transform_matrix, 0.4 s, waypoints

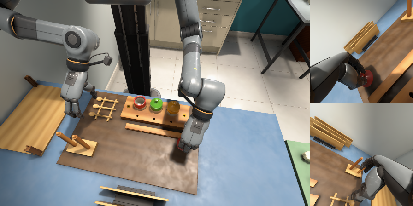R 509 -76 184, 0 0 -100, 93 -36 0, 72, tips 17 2 124, 28 91 124, 6 91 125, -13 40 67. L 596 290 86, 0 0 -100, -94 35 0, 9, tips 17 -34 124, 25 -60 124, 6 -58 125, -13 -40 61. Base. Camera 785 184 631, -55 -2 -83, -4 100 0
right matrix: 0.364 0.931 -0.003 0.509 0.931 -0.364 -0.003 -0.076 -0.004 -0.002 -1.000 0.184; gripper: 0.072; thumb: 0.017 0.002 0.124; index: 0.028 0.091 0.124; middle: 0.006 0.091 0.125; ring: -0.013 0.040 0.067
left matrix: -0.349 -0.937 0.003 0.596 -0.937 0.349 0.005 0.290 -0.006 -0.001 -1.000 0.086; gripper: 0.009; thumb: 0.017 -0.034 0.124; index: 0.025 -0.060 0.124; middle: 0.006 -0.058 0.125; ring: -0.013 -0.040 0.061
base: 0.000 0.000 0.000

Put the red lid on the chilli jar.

right matrix: 0.354 0.935 -0.002 0.508 0.935 -0.354 -0.005 -0.076 -0.005 0.000 -1.000 0.185; thumb: 0.016 0.002 0.124; index: 0.028 0.090 0.124; ring: -0.013 0.041 0.066
left matrix: -0.349 -0.937 -0.007 0.531 -0.937 0.349 0.001 0.220 0.002 0.007 -1.000 0.122; gripper: 0.000; thumb: 0.018 -0.046 0.120; index: 0.025 -0.054 0.123; middle: 0.006 -0.050 0.122; ring: -0.013 -0.041 0.058
